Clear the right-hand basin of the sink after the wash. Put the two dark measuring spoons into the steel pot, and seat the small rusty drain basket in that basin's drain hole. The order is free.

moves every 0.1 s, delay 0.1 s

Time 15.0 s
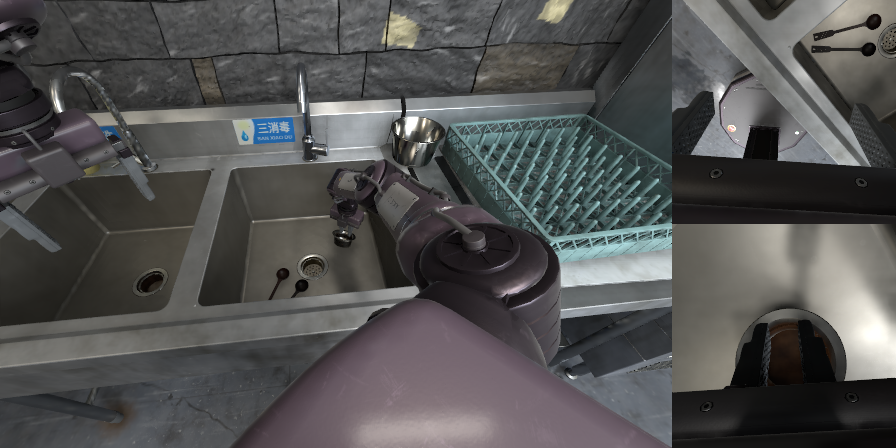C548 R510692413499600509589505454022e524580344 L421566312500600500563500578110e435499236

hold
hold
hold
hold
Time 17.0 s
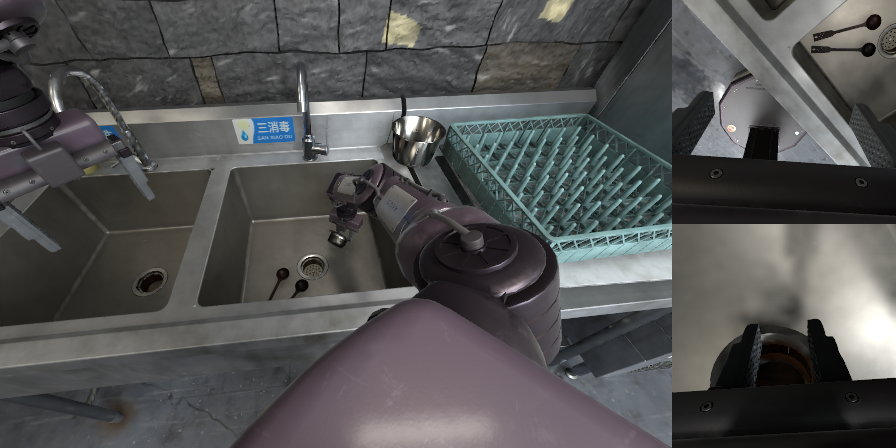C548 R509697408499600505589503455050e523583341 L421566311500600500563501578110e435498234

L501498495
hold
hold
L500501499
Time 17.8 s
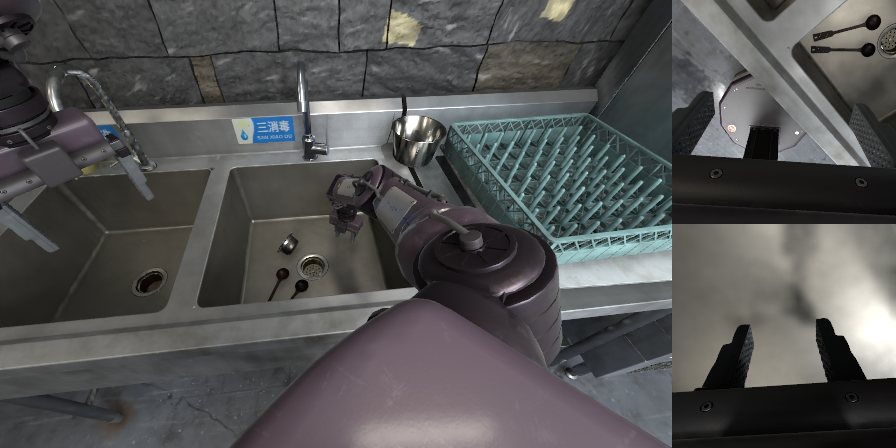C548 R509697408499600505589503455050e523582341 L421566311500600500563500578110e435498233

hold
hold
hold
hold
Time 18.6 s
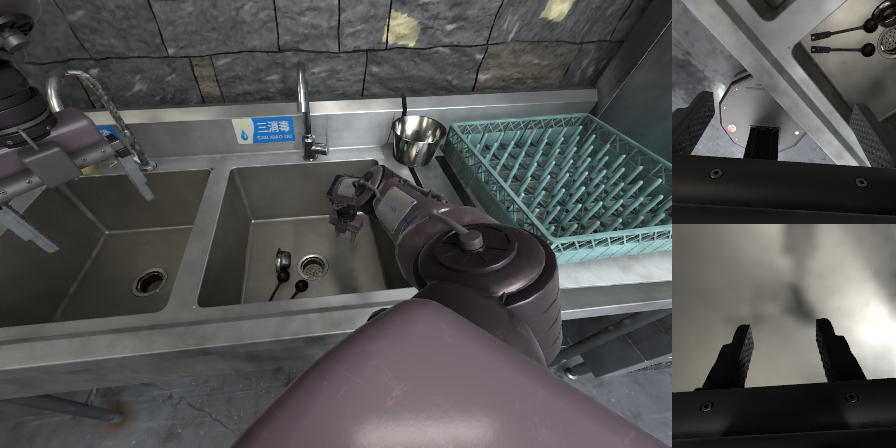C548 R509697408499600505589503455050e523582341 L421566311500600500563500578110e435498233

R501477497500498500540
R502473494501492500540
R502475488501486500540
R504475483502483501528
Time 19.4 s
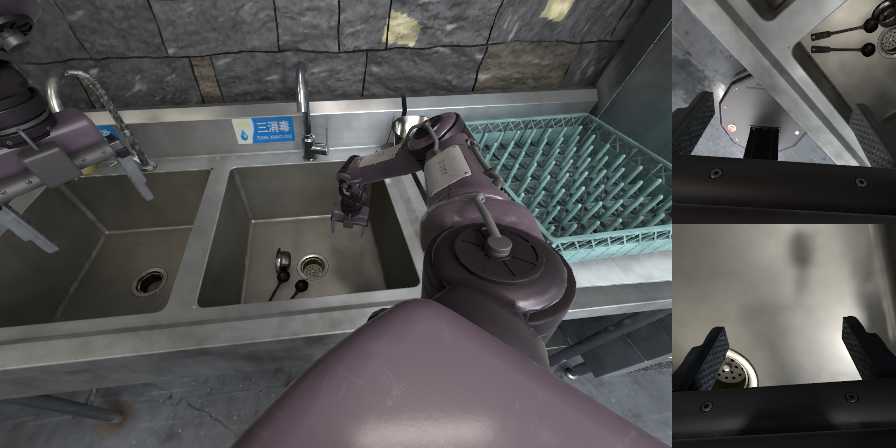C548 R511678398494599509599507489092e552557346 L421566311500600500563500578110e435498233

R500478476502483501500
R499480478502483500500
R498481481503482499500
R497483484503482499500
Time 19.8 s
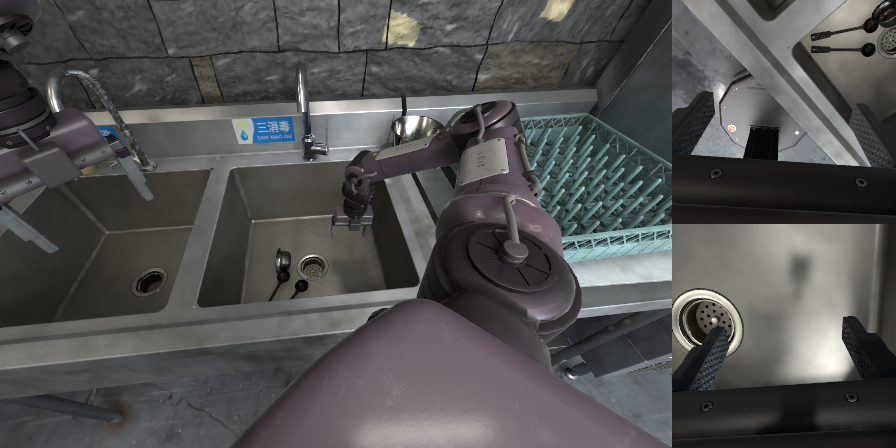C548 R511669388491599512598507516092e564553342 L421566311500600500563500578110e435498234

R495484485502483499500
R494486487501483498500
R492487490502483497500
R490488492502483497500
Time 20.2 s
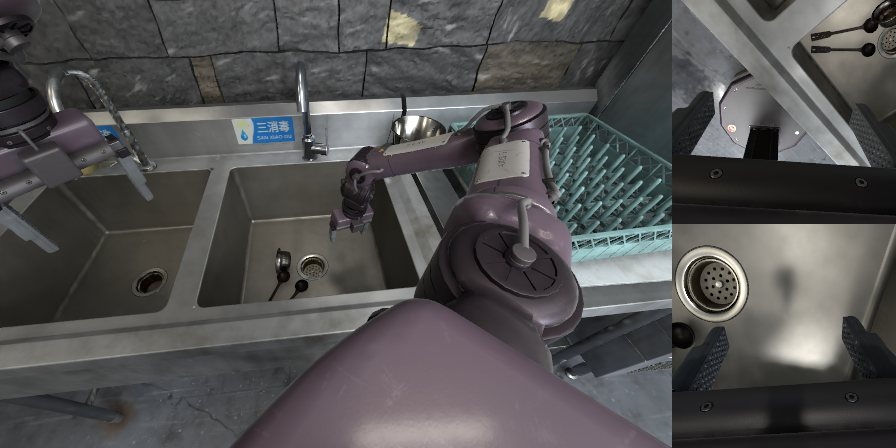C548 R508662382490599512590504542092e568552340 L421566311500600500563500578110e434498234

R489489493501483496500
R487491494500483496500
R486493496500483496500
R485494497500483496500
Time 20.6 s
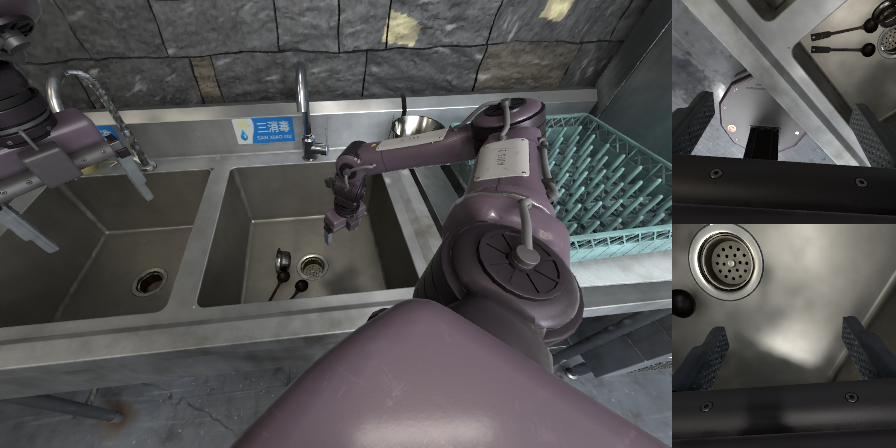C548 R503658380493599511576498565092e564551342 L421566311500600500563500578110e435498234

R483495497500483497500
R480497498500483497500
R479499499499483496500
R477502500499483496500
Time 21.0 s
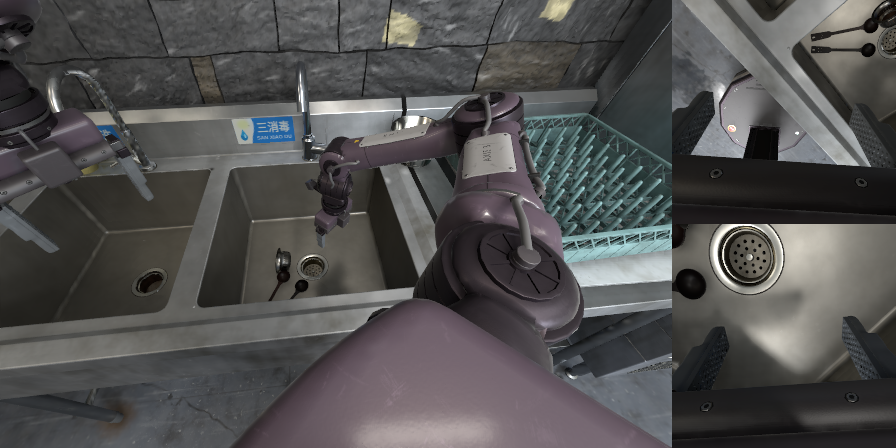C548 R495657380495599510556495583092e555551345 L421566311500600500563500578110e435498234

R475504500499483497500
R473506500498483497500
R470509500498483498500 L501500498
R467511501498482498500
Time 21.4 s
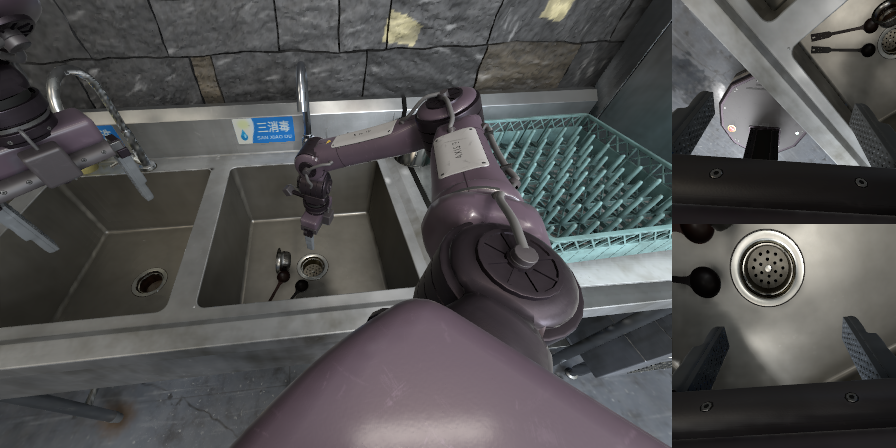C548 R483659380498600506532495595092e540551348 L421566311500600500563500578110e435498234

R467513501498482498500e452505501
R465515500498483499500
R465517500498483499500
R468519499499483499500
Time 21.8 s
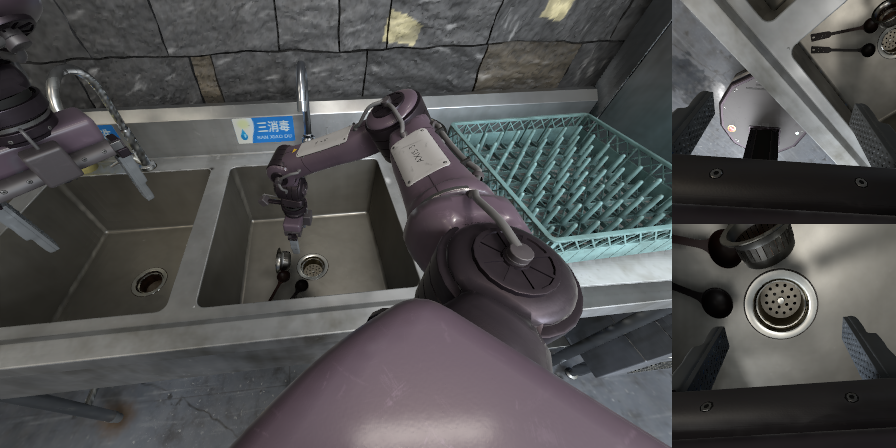C548 R468666381500600502504498600092e519555348 L421566311500600500563500578110e435498234

R471518498499485500500e462523488
R481514497499488500500
R490509496500492500500
R495503497500496501500
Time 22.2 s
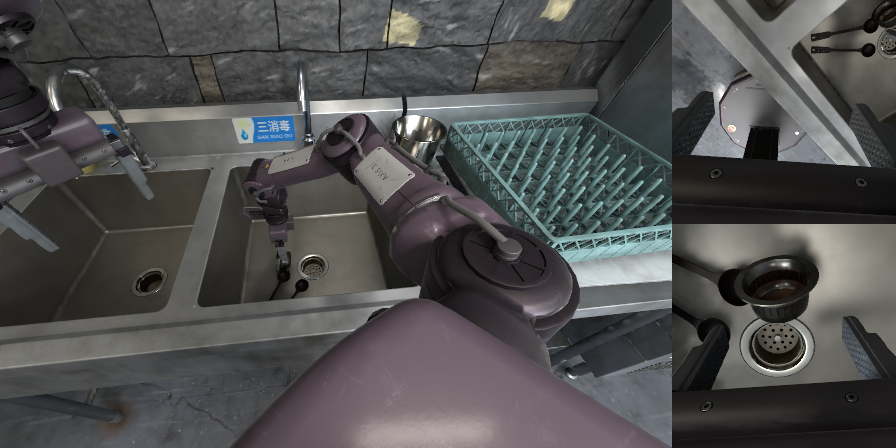C548 R457674380501600500483500599092e508561344 L421566311500600500563500578110e436498234

hold
hold
R501499499
hold
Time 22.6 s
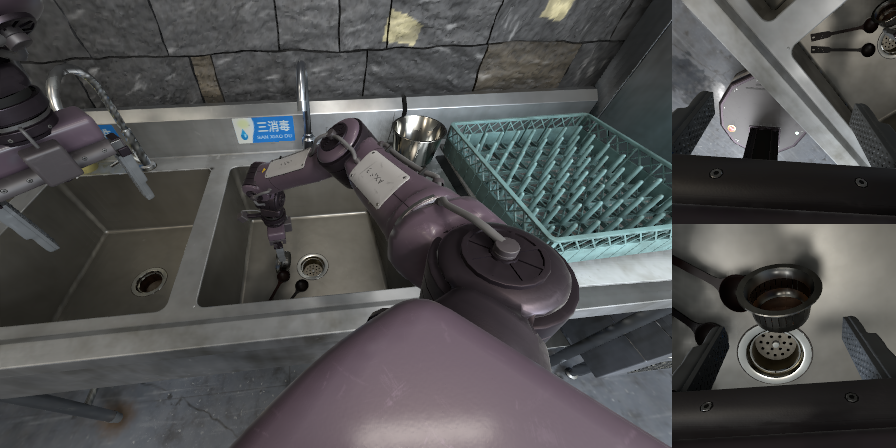C548 R456674380500600500481500598092e508562344 L421566311500600500563500578110e435498234

hold
hold
R502499499
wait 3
R501509498
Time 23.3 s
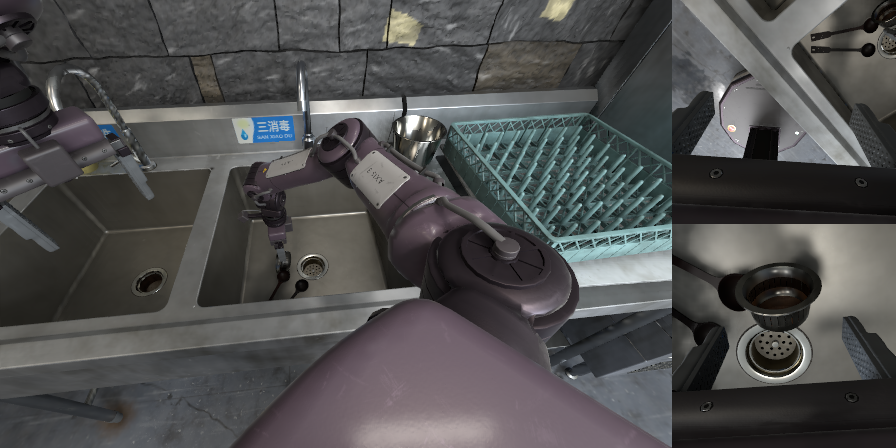C548 R457675380500600500481500598092e508562344 L421566311500600500563500578110e435498234

R502520497
R502524496
R502522498501501500500
R501520498
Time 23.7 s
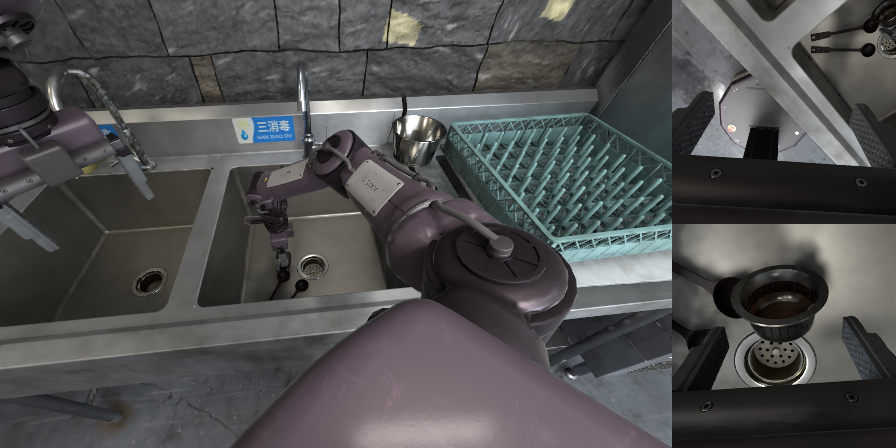C548 R457683380500600500481500598092e504569341 L421566311500600500563500578110e435498234

R501519498
R500517498
R501514498
R501507499
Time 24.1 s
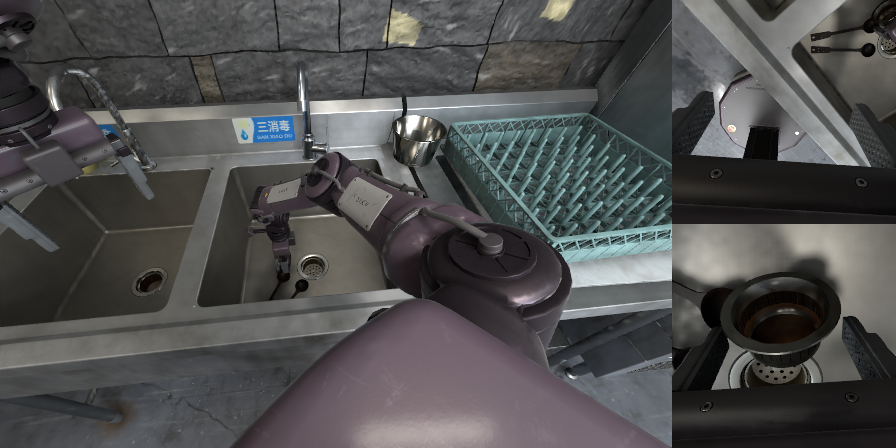C548 R457692380500600500482500598092e500576337 L421566311500600500563500578110e435498234

R501501499
hold
R501498498500500500460
R501498498500500500460
R501498498500500500460
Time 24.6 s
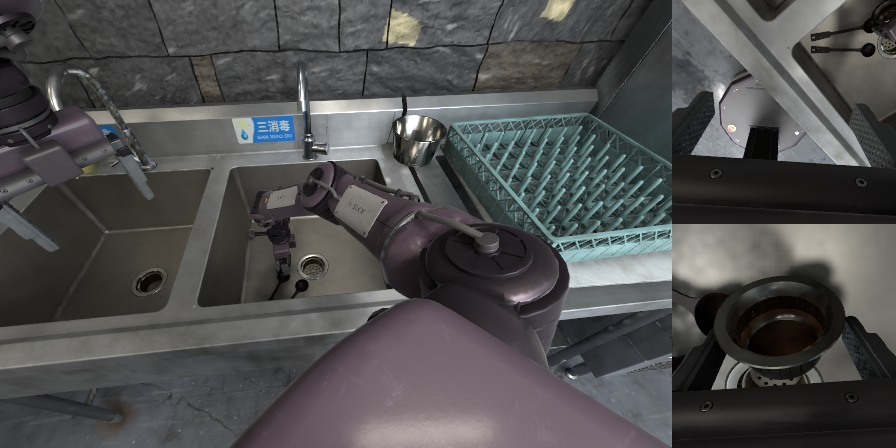C548 R457693380500600500482500598092e500577336 L421566311500600500563500578110e435498234

hold
R501498499500500500468
hold
hold
